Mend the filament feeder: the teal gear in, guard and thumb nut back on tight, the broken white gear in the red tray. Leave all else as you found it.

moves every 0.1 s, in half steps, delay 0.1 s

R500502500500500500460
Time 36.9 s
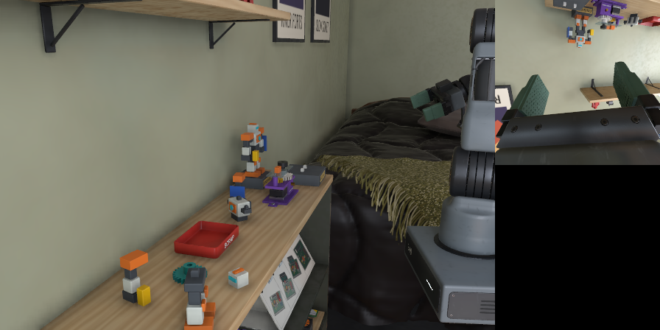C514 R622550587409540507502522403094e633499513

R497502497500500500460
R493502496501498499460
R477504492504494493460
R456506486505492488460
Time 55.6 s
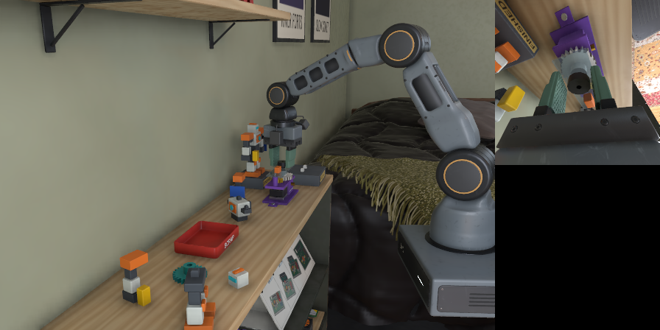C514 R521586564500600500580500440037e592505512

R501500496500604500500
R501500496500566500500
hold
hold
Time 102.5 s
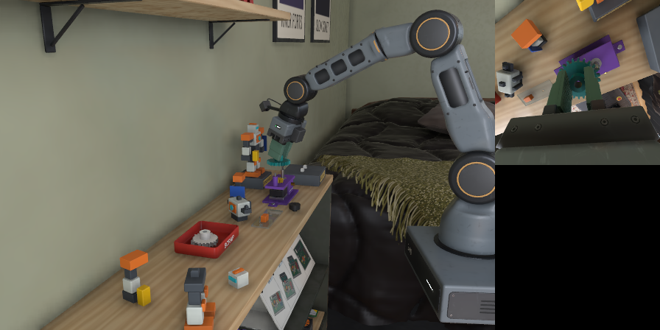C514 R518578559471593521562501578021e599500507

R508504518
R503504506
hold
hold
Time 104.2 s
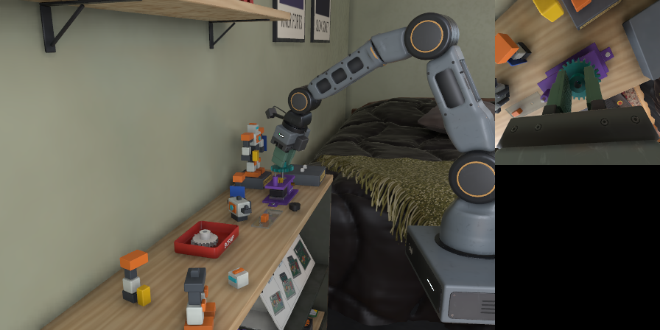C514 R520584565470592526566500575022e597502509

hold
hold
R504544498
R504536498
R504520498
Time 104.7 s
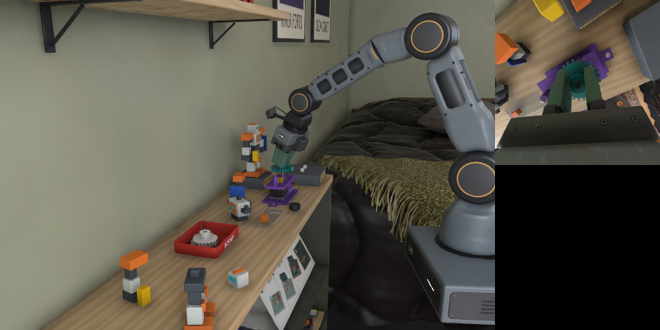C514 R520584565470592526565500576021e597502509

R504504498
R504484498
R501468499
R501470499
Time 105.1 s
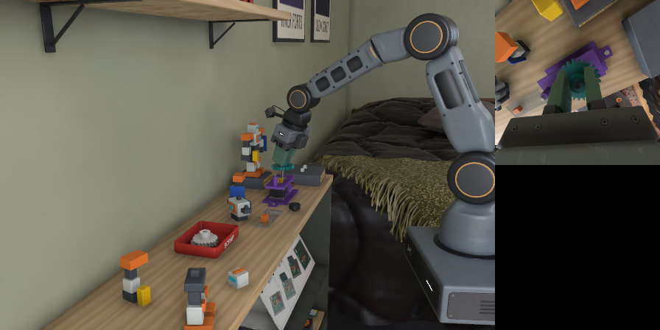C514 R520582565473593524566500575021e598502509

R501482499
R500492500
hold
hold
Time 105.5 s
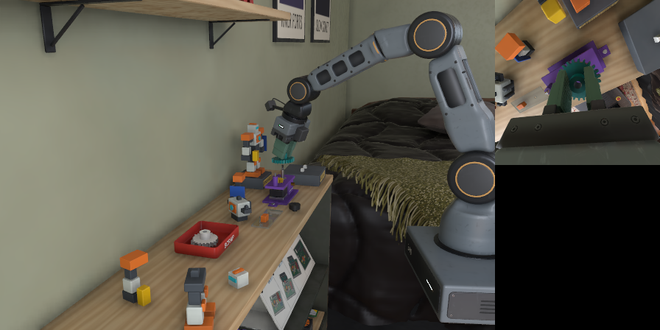C514 R520578565473593524566500575021e599501508

hold
R500506500500500503500
R500510500
R500514500502502504500
R500520500502502504500
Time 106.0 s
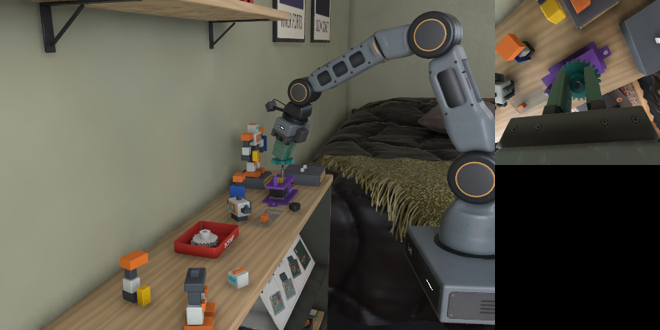C514 R520579565471593524566501575021e599501508

R501524499
R501528499
R500532500
R500534500
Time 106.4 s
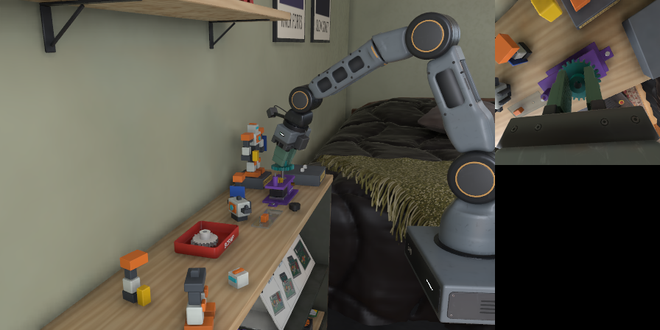C514 R520585565470592524566502575021e597502509

R501530499
R501524499
R499518499
R499512499
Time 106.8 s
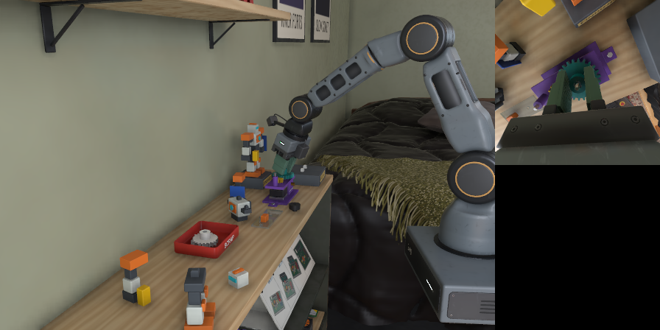C514 R520590565470592524566502575021e596503511

hold
R500506500
hold
hold
R500506500500500500514
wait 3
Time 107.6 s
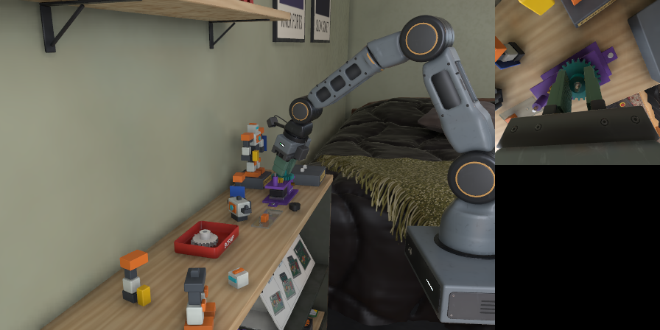C514 R520590565469592525566502575021e596503511

hold
hold
hold
hold
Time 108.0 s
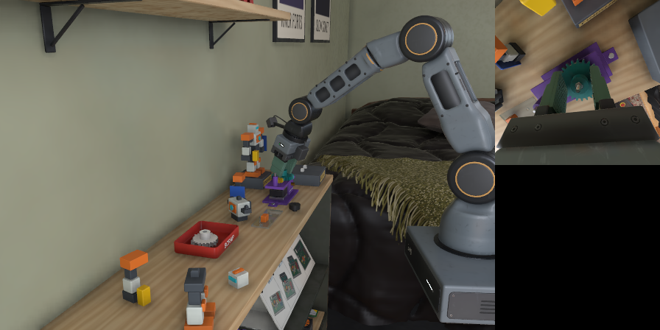C514 R520591565469592525566502575035e595503511

R501502499
R501498499
R501484499
R501464499500498500500
R501456496500496500500
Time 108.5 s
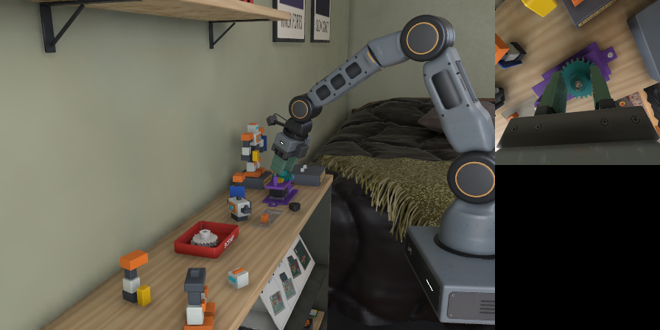C514 R520588565470592525566502575035e596502510

R498460490500496500500
R493472472499492499500
R488482445499490499500
R484490420500488497500
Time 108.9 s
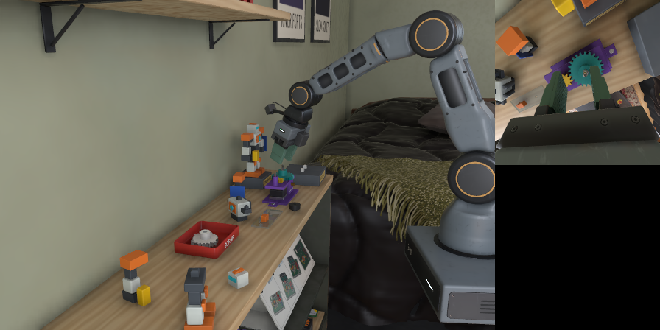C514 R519580559469592522562502579035e600500506

R480496403500486497500
R479500396500484497500
R479502393499484499500
R476504393497486497500
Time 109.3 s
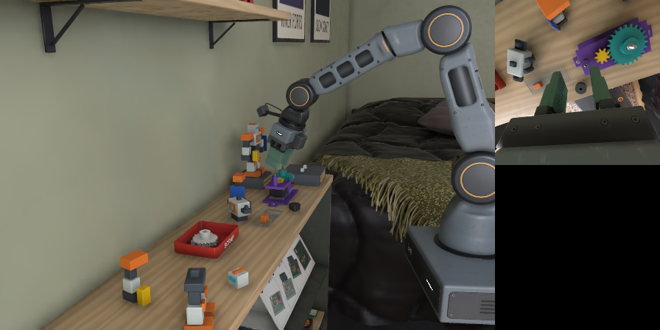C514 R514579537468593519553501585035e602498500

R476508393497486497500
R478522400500484497500
R484542414500482497500
R486558438498482496500
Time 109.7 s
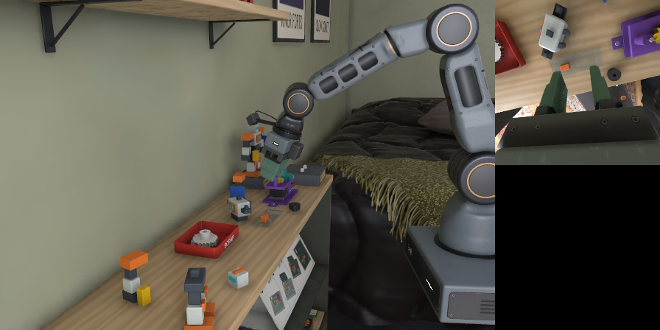C514 R510582518469594516544500590035e601498496

R492562465497486497500
R497550486499492499500
R500532494500496500500
R500516497
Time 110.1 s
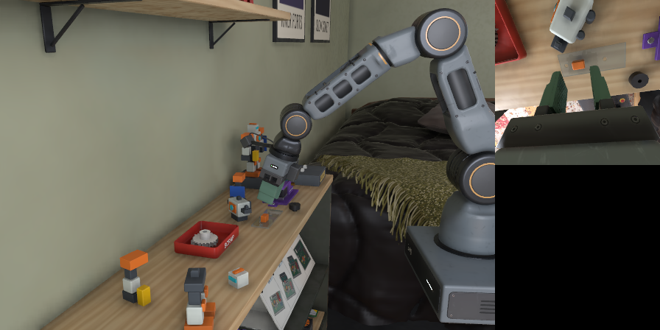C514 R508593511469594512536500593035e594501496

hold
hold
hold
R500506500
R499514501
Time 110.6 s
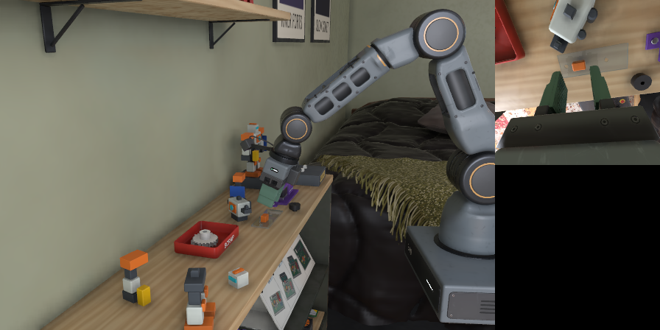C514 R508594511469594512536500593035e594501496

R493528505
R489540506
R489542506
R490536505
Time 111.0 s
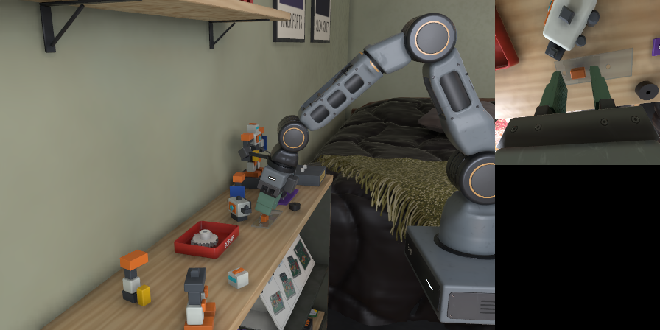C514 R506601513469594512536500593035e589503497

R493524502
R497514500
R499508499
R500504500
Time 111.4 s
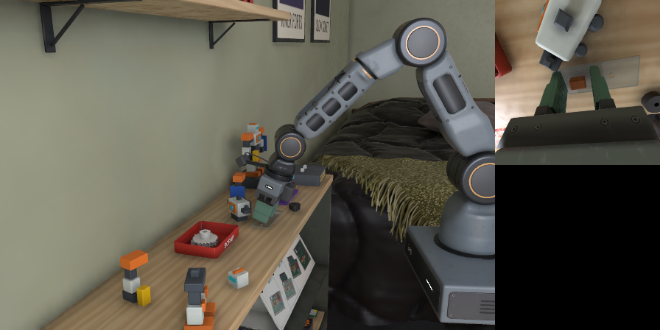C514 R505604513469594512536500593035e586505497

hold
R500500500499498501465
hold
R501502499500500500500
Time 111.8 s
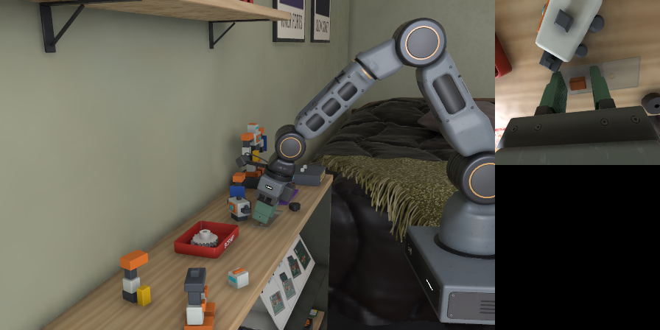C514 R505604513468594511535501594034e586505497

hold
hold
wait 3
R500498500
R500490500
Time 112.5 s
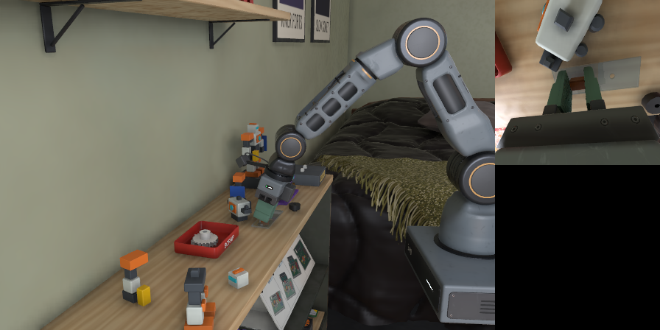C514 R505604513469594511535501594021e586505497

R500468500
R501448501
R503426506
R505414515
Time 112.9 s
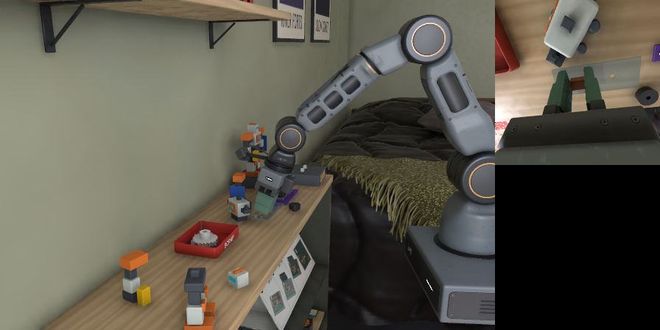C514 R505598513469594511535500594021e590503497

R512420543
R517436570500498500500
R523462590
R527482598
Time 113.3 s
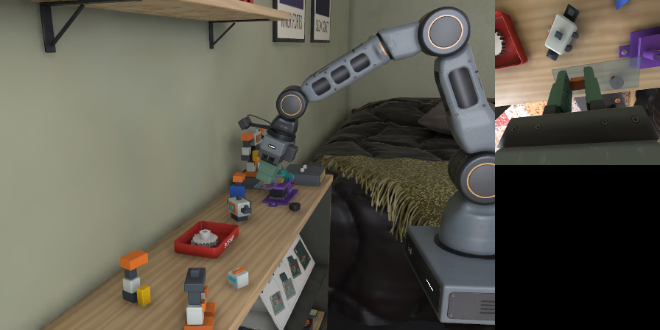C514 R508580524468594511534501594021e599499499

R525498602
R525502599
R522506585
R518506566
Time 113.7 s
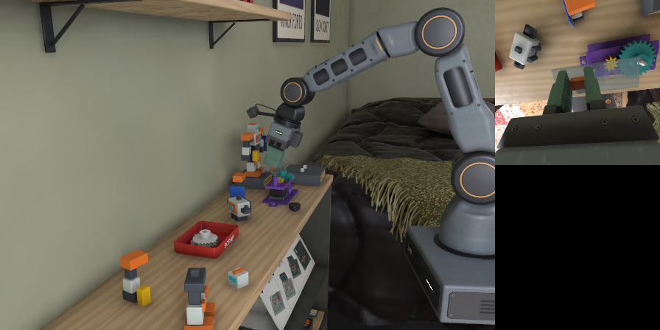C514 R514579546469594510534501594021e599500505

R510506539
R505506518
R502504504500498500500
hold
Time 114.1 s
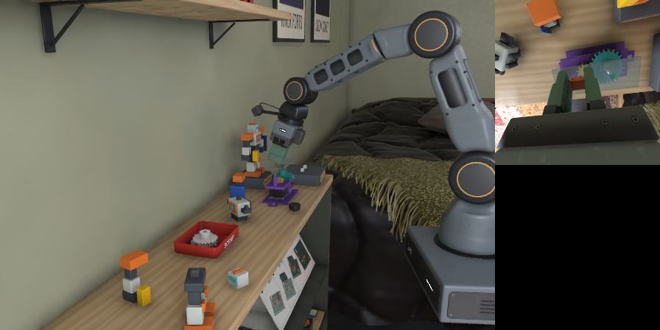C514 R516579553469594511535501594021e598501507

R500502500500500500500
hold
R501502499
R501504499
R500508497
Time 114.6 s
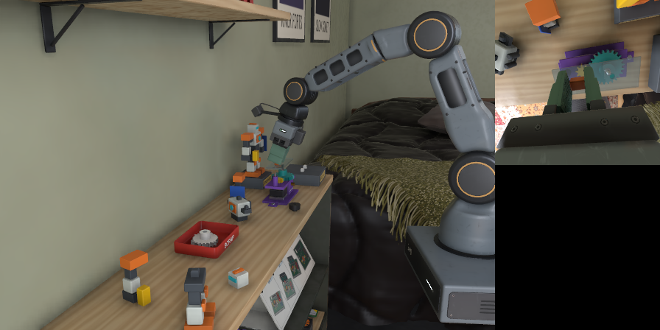C514 R516580554469594510534501594021e598501507

R500514497501500501500
R500518497
R501520499
R501522499
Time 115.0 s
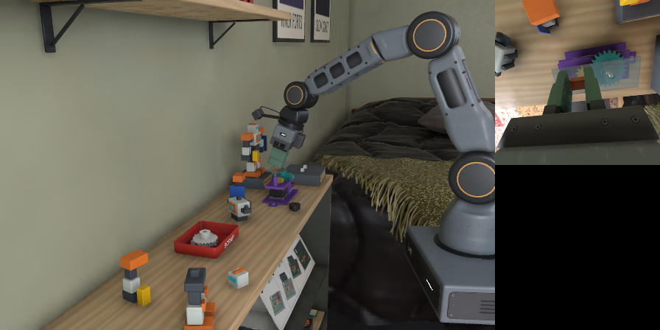C514 R516583553468594511534501594021e597501507

R501518499
R501510499
R500506500
hold
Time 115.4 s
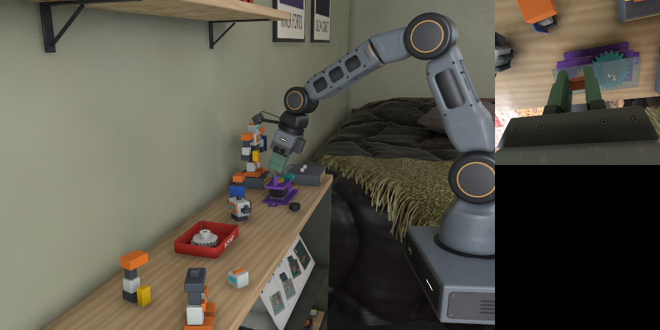C514 R516585553468594511534501594021e597502508

hold
R500504500500500500511
hold
hold
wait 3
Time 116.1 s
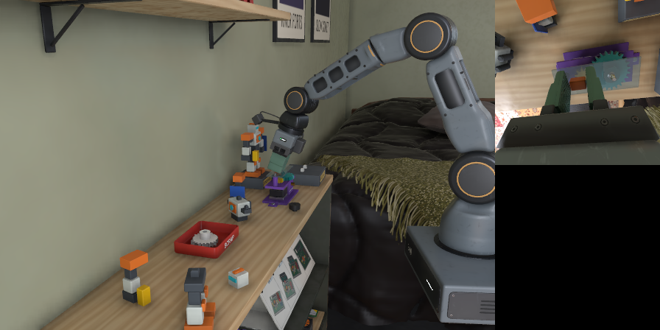C514 R516585553468594511534501594030e597502508

R501498499
R501494499
R501486499501498499500
R500476497
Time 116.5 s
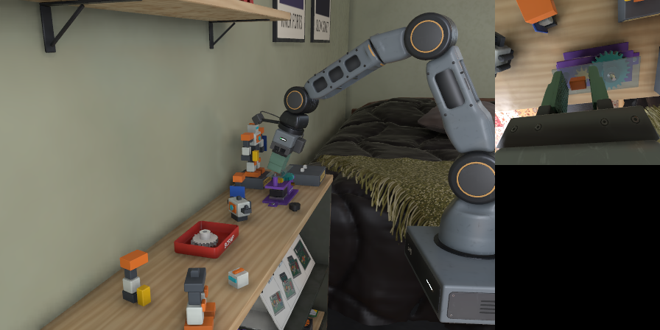C514 R516585553468594511534501594032e597501508

R503476494500498497500
R507486487498494496500
R514498473498490490509
R524502454498486487500
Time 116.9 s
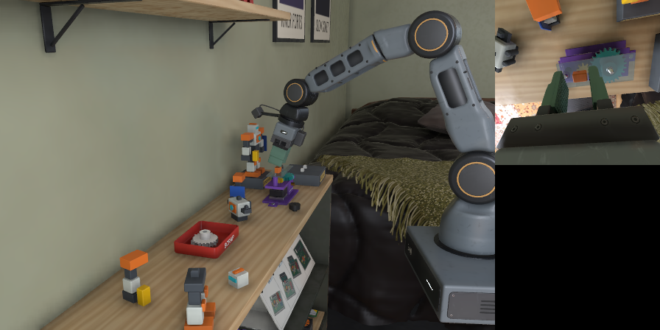C514 R516580552470595510531500595032e598501506

R531506436498480482500
R537512428498476479500
R533526435498474476500
R526544451496474475500
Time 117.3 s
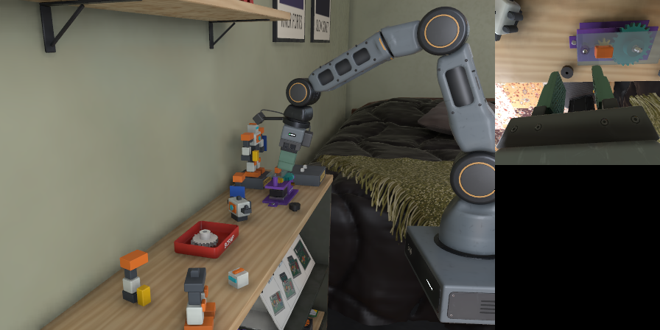C514 R522581540481598505518498598041e602499502

R517556470496476478500
R511558485495480482500
R505546494498486487500
R501528499498492493500
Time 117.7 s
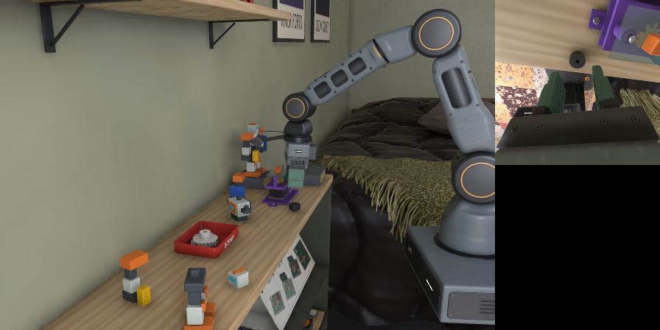C514 R527591532496600500500500600041e596501503

R501512499
hold
hold
hold
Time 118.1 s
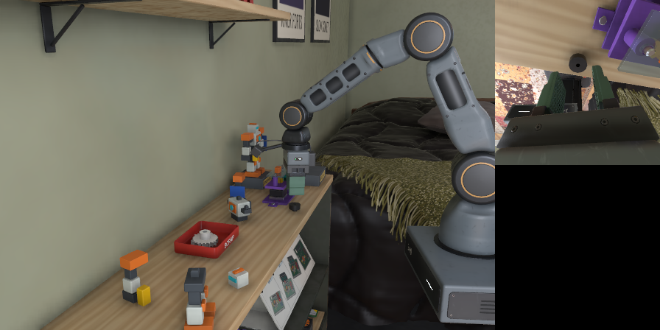C514 R527595532500600500497500600041e594502504

R500508500
R500516500501500499500
R500530500
R500542500
R500544500
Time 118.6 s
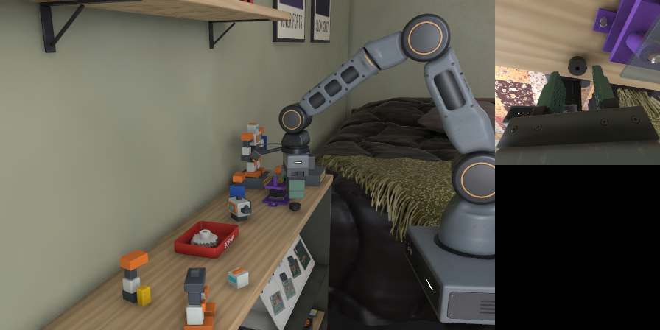C514 R527598532500600500497500600041e592503504

R500540500
R500528500
R501520499
R503518497499500499460
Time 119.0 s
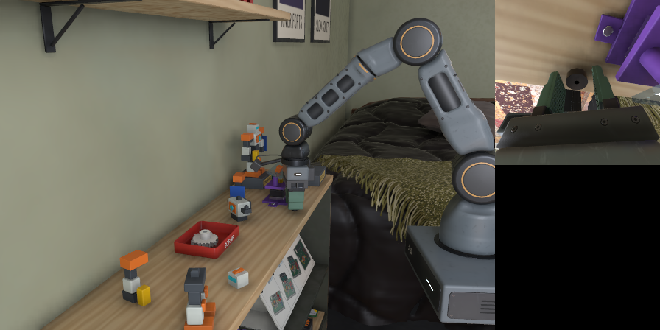C514 R527605533499600501497498600041e589504506

hold
hold
hold
R504516496
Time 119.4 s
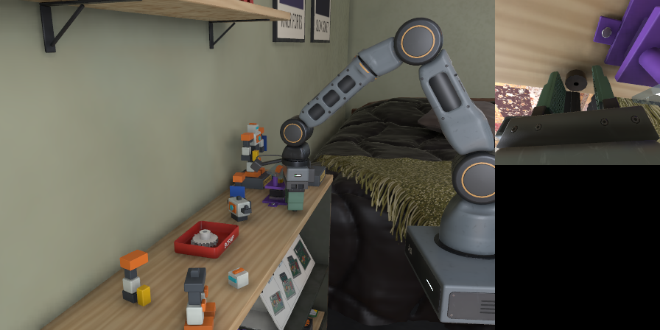C514 R526605533498600503497497600039e589504506

hold
hold
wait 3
R504510496
R504500496
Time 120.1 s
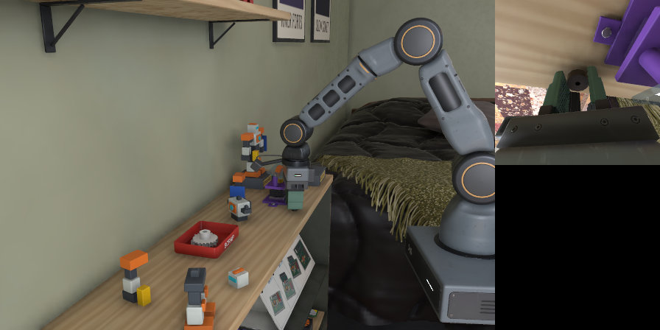C514 R526605533498600503497497600029e589504506

R504476496496496496500
R501448499499490499500
R499418507500480500500
R497406519500470500500
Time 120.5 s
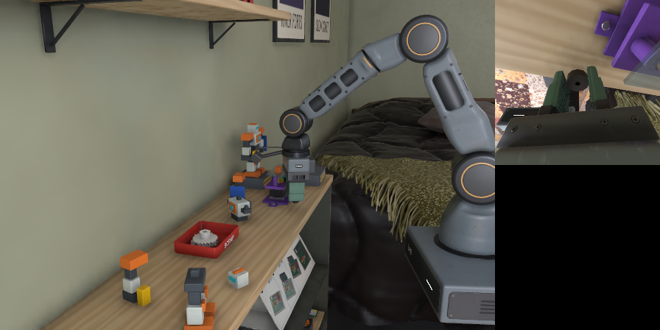C514 R527597533500600501491499600029e592503505

R491414546501466501500
R486434571503464503500
R481462594501464501500
R481486603501468501500
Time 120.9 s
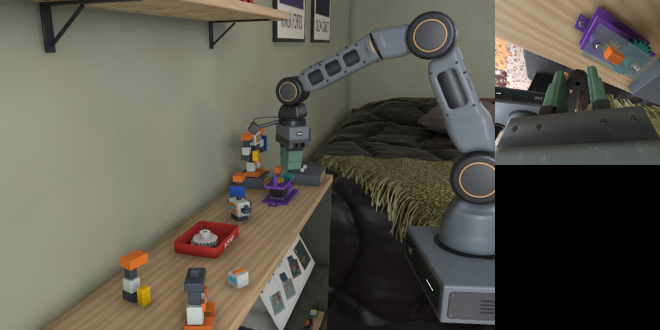C514 R524580544498600501466498594029e596501505

R482500593501474501500
R486504571503480503500
R493506543504488501500
R499506518503494500500
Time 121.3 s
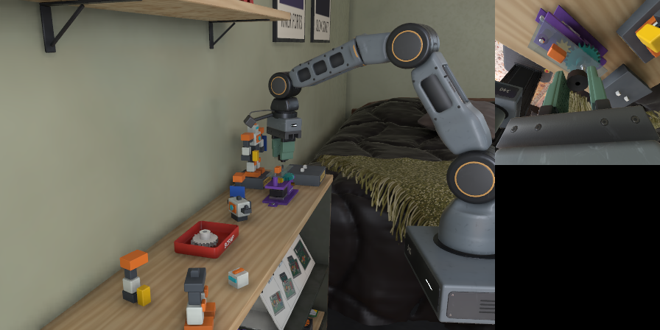C514 R521580564497600501450498586029e589507515

R501502501
hold
hold
hold
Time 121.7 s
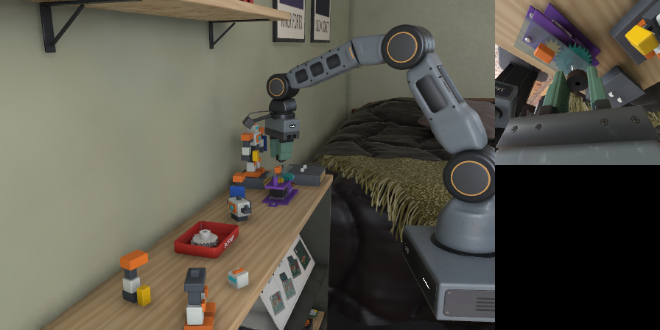C514 R520580565498600501449498586029e590506515

hold
hold
R507498490
R509496487
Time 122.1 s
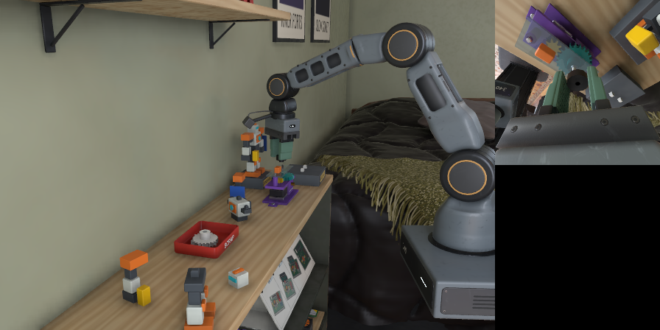C514 R520580565497600501449497586029e592505513

R509494484
R508494486
R507498490
hold
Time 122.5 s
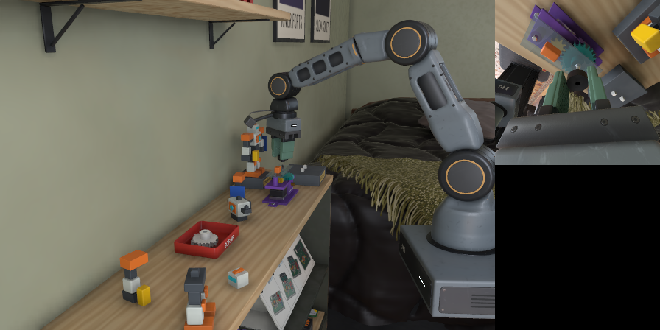C514 R521580563497600502449497586029e594503511

hold
hold
hold
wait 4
R501506499
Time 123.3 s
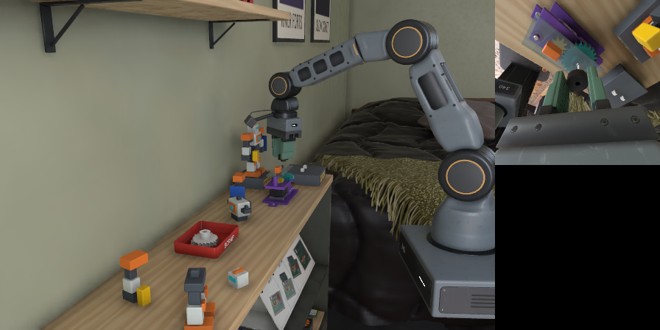C514 R521579563497600502449497586029e594503511

R500510500500500503500
R501516501
R501520501
R501518499
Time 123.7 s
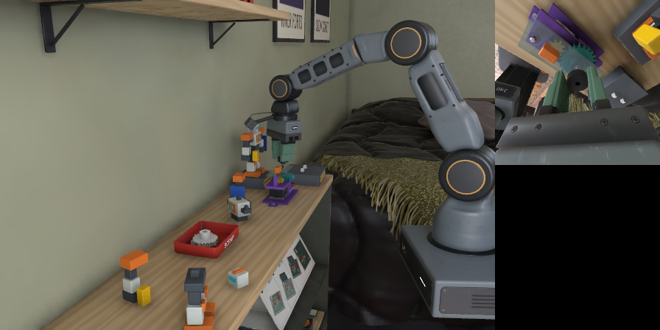C514 R521582564496600502449497586029e593504511

R501514499
hold
hold
R503504497500500500510
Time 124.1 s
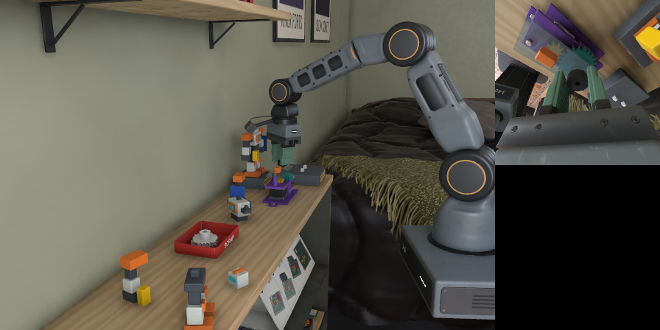C514 R521584564496600501449497586029e592504512

R503504497500500500508
hold
hold
R501502499500498500500
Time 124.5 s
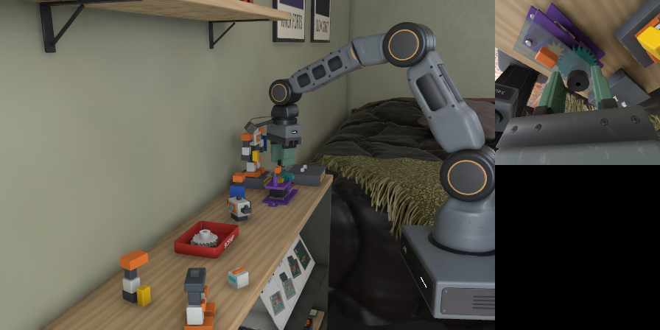C514 R521584564496600501449497586039e592505513

R503506497498484496500
R504510498498464493500
R503508500500436494500
R503504500501412499500
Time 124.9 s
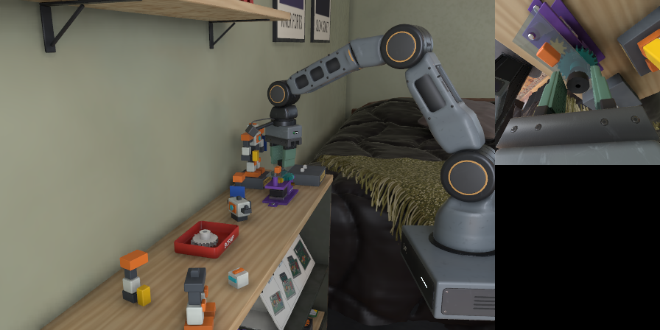C514 R521585564500600500428500569037e590506514

R503500497501402501500
R503500497501400501500
R503500497501398501500
R504500496501406499500
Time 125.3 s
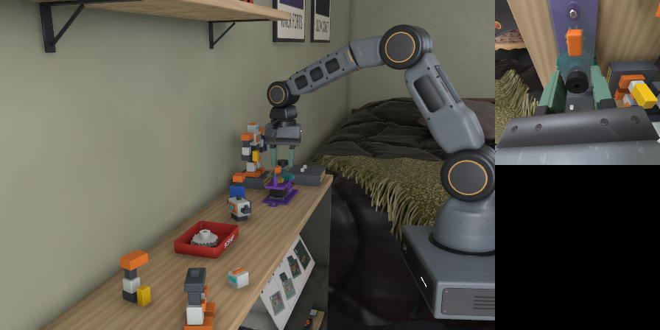C514 R521585564499600500401499512037e590506514

R503500494501440499500
hold
hold
R504500496501500501463
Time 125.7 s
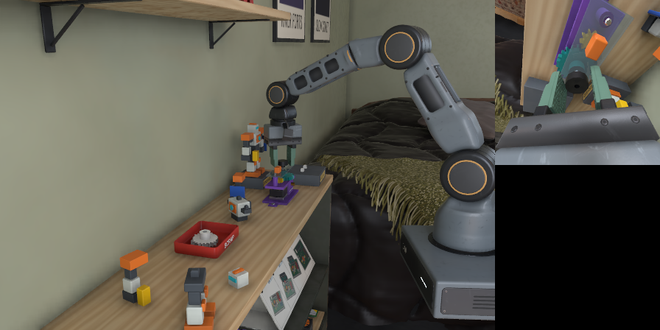C514 R521585564500600500403500476037e590506514

hold
hold
hold
hold
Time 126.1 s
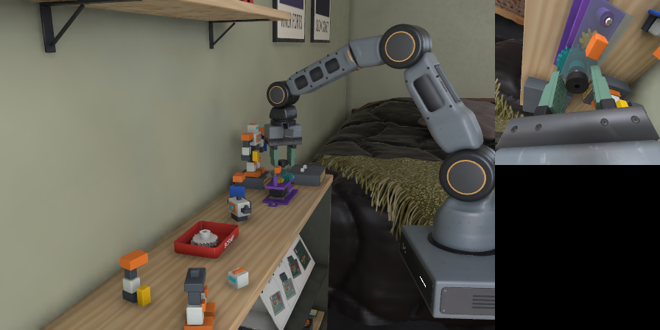C514 R521585564500600500403500475037e591505513

hold
hold
hold
hold
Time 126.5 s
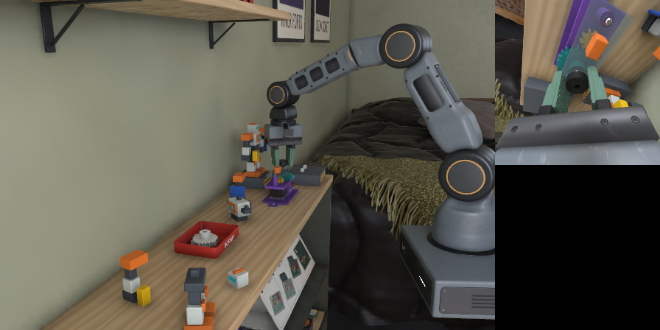C514 R521585564500600500403500476027e591505513

hold
R504500496500506500500
R504500496500532500500
R504500496500564500500
